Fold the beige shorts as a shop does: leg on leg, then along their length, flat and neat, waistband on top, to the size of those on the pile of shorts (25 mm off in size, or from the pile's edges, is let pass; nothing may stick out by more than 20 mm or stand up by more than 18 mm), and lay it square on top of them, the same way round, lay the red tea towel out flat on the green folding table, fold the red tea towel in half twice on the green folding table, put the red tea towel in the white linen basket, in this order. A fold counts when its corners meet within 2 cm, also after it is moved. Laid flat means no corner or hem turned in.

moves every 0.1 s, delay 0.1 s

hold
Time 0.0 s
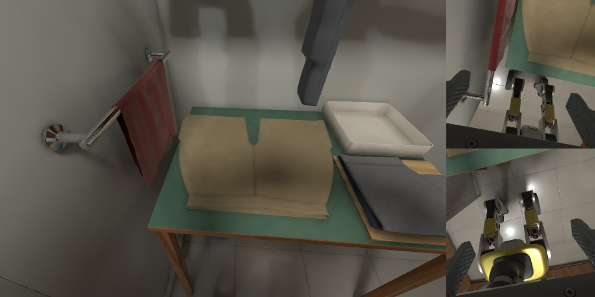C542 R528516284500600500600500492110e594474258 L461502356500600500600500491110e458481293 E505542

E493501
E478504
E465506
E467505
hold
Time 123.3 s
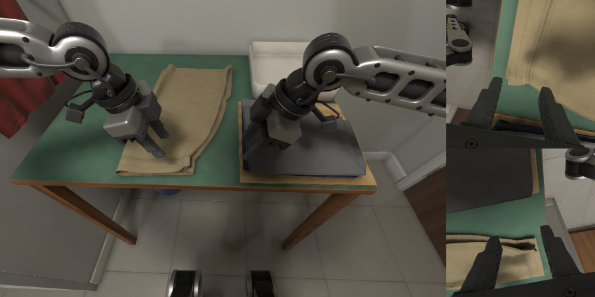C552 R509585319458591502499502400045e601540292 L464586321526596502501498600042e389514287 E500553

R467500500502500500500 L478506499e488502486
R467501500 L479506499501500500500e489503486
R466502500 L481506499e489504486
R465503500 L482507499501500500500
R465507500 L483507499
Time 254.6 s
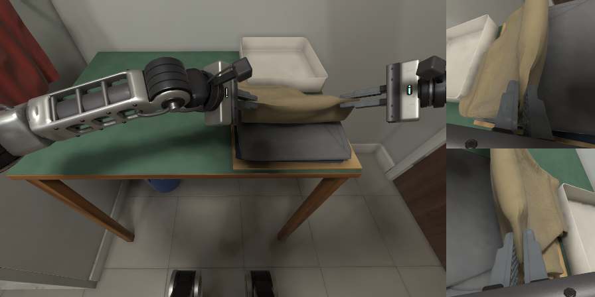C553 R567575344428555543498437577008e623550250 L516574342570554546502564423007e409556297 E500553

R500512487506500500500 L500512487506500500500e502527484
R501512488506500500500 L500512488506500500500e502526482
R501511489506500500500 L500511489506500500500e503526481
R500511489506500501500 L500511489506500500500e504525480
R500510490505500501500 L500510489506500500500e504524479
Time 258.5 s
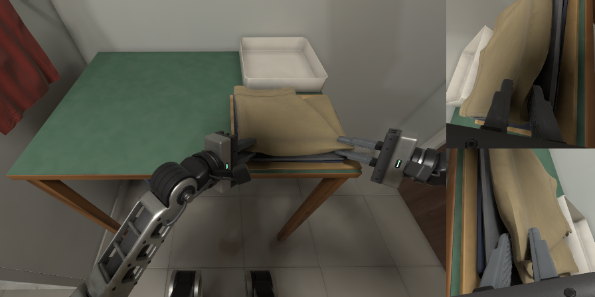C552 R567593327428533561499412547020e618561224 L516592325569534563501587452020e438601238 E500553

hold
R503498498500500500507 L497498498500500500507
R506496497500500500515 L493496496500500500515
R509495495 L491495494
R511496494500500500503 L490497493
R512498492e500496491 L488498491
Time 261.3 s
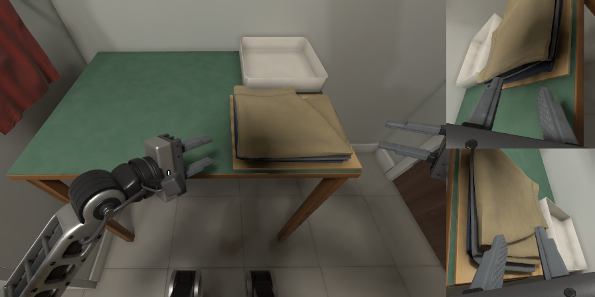C553 R579573319428533561499412547033e618555213 L490585318569534563501588452040e413595230 E500553

L497501501
hold
hold
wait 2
R498501501499499501500
R496501501498499502500e499504504
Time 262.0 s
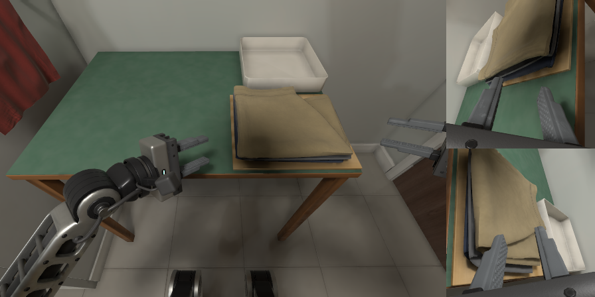C552 R578572319428533561499412547033e618555213 L489585318569534564501588452040e411594230 E500553

R494501501497499503500e498507504
R492501501497499504500e498508505
R490502502496498505500e498509507
R488502502495498506500e497510508
R487501502494498506500e497511509
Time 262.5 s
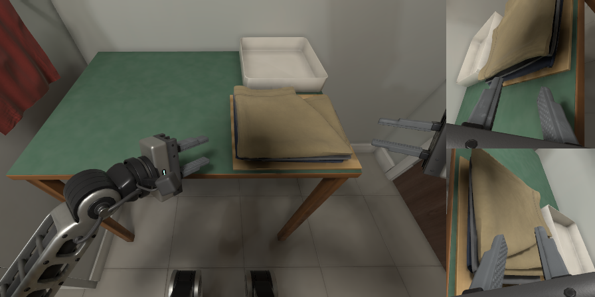C553 R574573320424531557504415553033e618558216 L489585318569534564501588452040e411594230 E500553

R485501502493497506500e497512511
R482501502492496507500e496513514
R479501503492495507500e496513516
R478501503492495506500e496513519
R476500503491494506500e495513520
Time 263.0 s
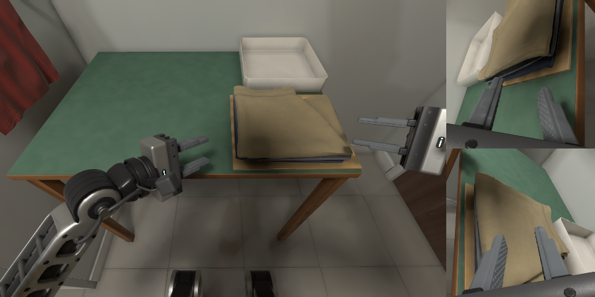C552 R564574321416529547510424565033e616565223 L489585318569534564501588452040e411594230 E500553

R474498503490493506500e494512523
R472497503489492505500e494511526
R471497502488492503500e494510528
R470497502488491501500e494508529
R470496501489491500500e494505531
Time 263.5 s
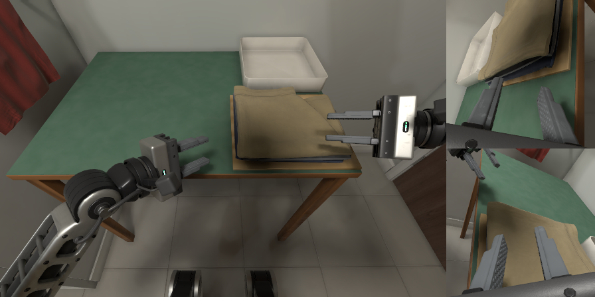C553 R549572323409529528506440580033e613571236 L489586318569534564501588452040e411594230 E500553

R470495500488491499500e493503532
R470495500488491497500e493500534
R471495499489491494500e493497535
R473495498489492492500e493494535
R476495498489492490500e493491535
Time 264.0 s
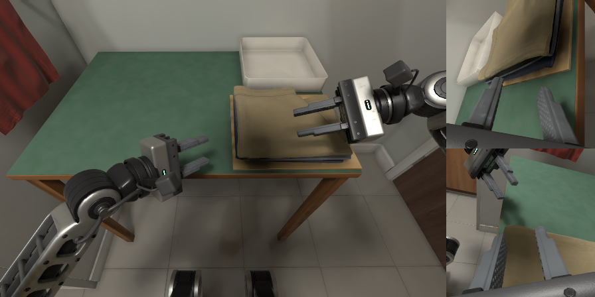C553 R533570323408538505488459591033e609572255 L489586318569534564501588452040e411594229 E500553

R478496498490493489500e492488535
R481496498491495487500e492485534
R484497499492496485500e492482532
R487497499493497483500e492479531
R491497500494499482500e493477529
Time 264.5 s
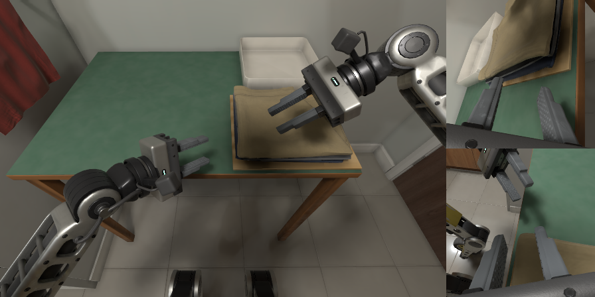C553 R522568322420559487471481594033e605565273 L489585318569534564501588452040e411594230 E500553

R495497501495501482500e493476526
R497497503496502482500e493475524
R500497504498503482500e494473521
R502497505499504482500e494472519
R505496506500506482500e494473516
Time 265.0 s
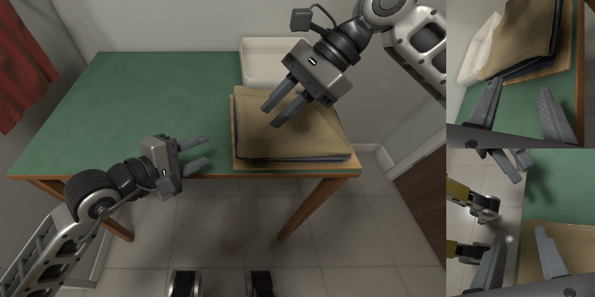C553 R520566323444581484471499596033e601552287 L489585318569534564501588452040e411594230 E500553

R507495506501507483500e493475514
R508495507502507484500e495475511
R508494507502507485500e496476509
R509494507502507487500e495477508
R509494506502507488500e496479506
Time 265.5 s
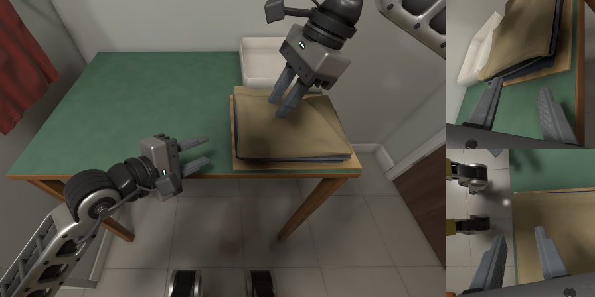C552 R524564327470595491484504599033e598538295 L489585318569534564501588452040e411594230 E500553

R509494506503506489500e497482504
R508494505503505491500e496485504
R507495504502505493500e498487502
R506495504502504494500
R504496503502503496500
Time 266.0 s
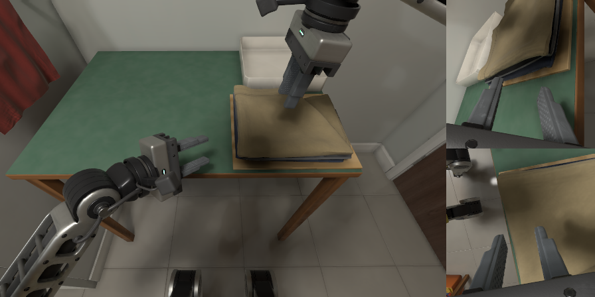C553 R529561330486599498496501600033e596528297 L489585318569534564501588452040e411595230 E500553

R502498502501502498500
hold
hold
R491507500
R482515501
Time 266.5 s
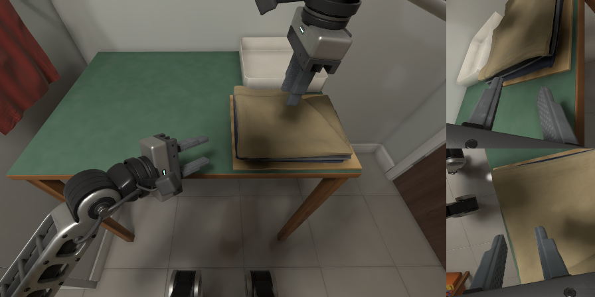C552 R529560331489599500498500600033e596527297 L489585318569534564501588452040e411594230 E500553

R477521501
R476525501
R477530501
R479533501
R483533500e489513504
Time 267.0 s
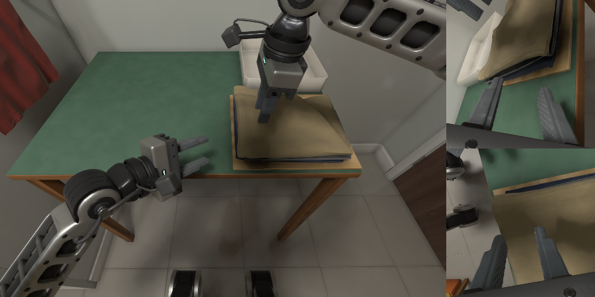C553 R517574331489599499498500600033e588532302 L489585318569534564501588452040e411594230 E500553

R488532500e493511502
R492529500
R495525500
R498514500
R500505500500500499500
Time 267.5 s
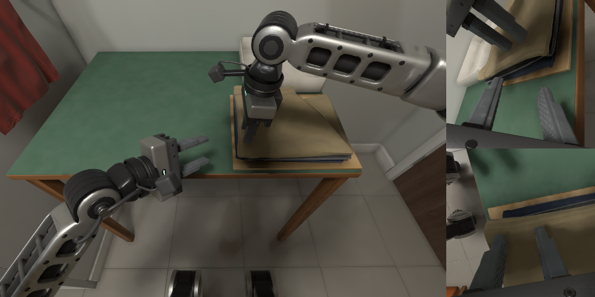C553 R512589331489599499498500600033e584539303 L489585318569534564501588452040e411594230 E500553

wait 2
R500499500
hold
R500499500
R500499500
hold
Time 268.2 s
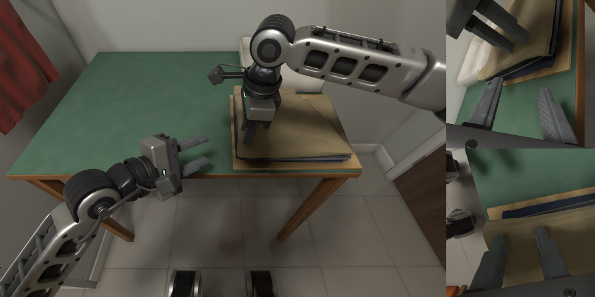C552 R512589331490600500498500600033e583539303 L489585318569534564501588452040e411594230 E500553

hold
R500505500
R500511500
R500515500
R500513500
R500508500
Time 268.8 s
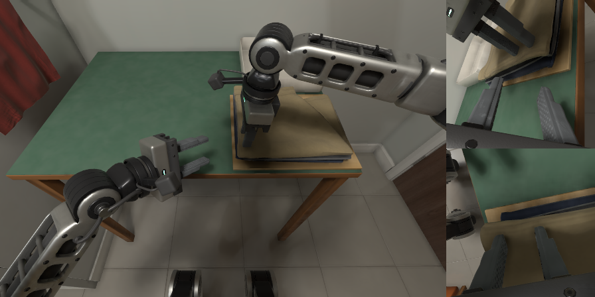C553 R512593331490600499498500600033e583541303 L489585318569534564501588452040e411594230 E500553

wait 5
R500501500
hold
hold
hold
R500504500
R500507500
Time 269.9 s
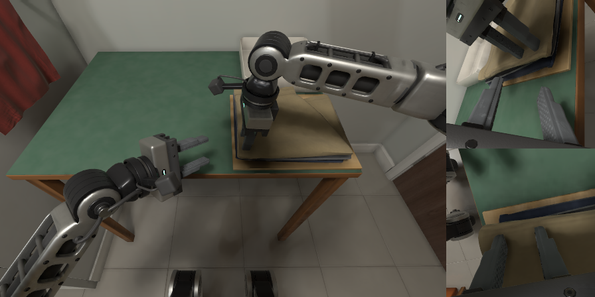C552 R512595331490600500498500600033e583542302 L489585318569534564501588452040e411594230 E500553

hold
R500504500
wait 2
R500495501
R500487503
R500484507
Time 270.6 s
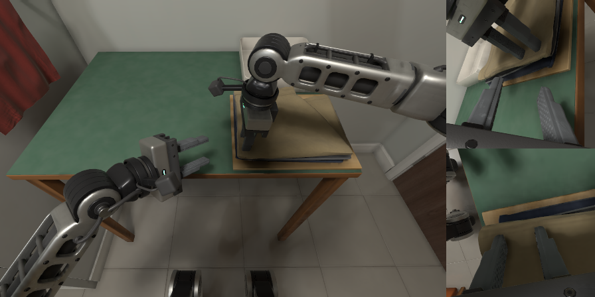C552 R512595331490600499498500600033e583542303 L489585318569534564501588452040e411594230 E500553

R500483512
R499485521
R499489529
R500494531
R500497528
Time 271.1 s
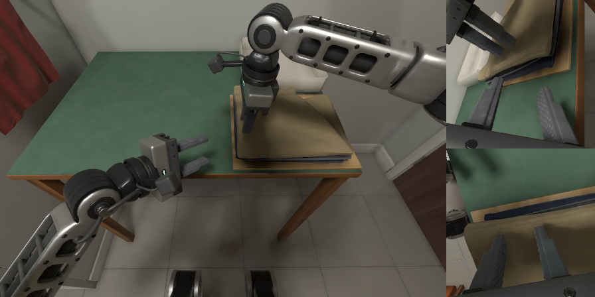C552 R512587340490600499498501600033e579538305 L489585318569534564501588452040e411594230 E500553

R500499523
R500500519
R500500511
hold
hold
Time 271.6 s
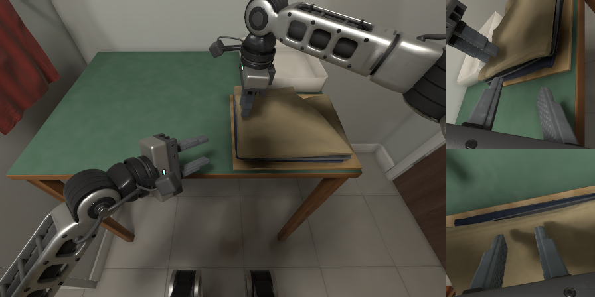C553 R512587352490600499498501600033e573537307 L489585318569534564501588452040e411594230 E500553

hold
L497504502502497501510
L494508504505494501525
L493510505507492501500e518503475
L492511505508490502510e526503470
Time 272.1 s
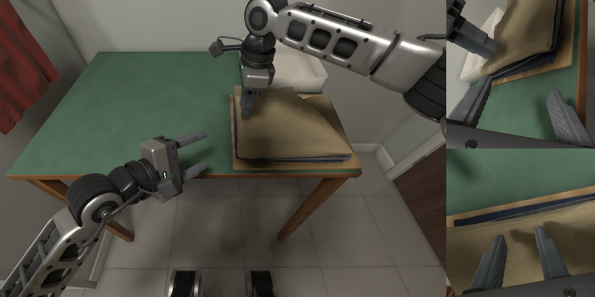C553 R512587352490600500498500600033e573537307 L488587319566532568502589455065e413594226 E500553

L491511504507491502500e528502471
L492509503506493502500e525501477
L496505502503495501500
L499502501
L500500501500500500500
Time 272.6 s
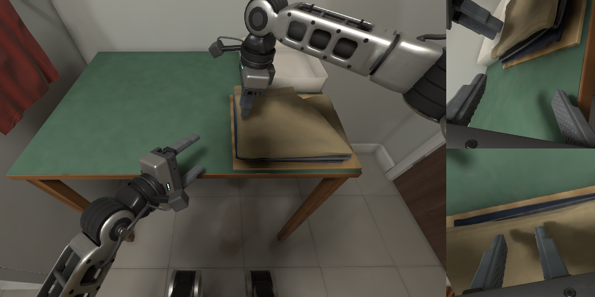C552 R512587352490600499498500600033e573537307 L484592321555526579505594466075e425595214 E500553

hold
L500500500
R500500502501500500497
R500500511503500501500
R500500520504500502494
